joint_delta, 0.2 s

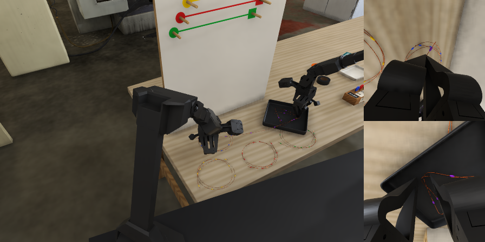R joints 27 33 98 2 50 -5, 447 -265 781, -2 3 -100, -51 86 3, 22. L joints 46 23 114 -39 24 -26, 419 179 817, 46 -10 -88, 85 -23 47, 0. Camera -156 424 1476, 71 -20 -67, -31 -95 -5

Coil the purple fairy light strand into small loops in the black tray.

R500490490500538564500
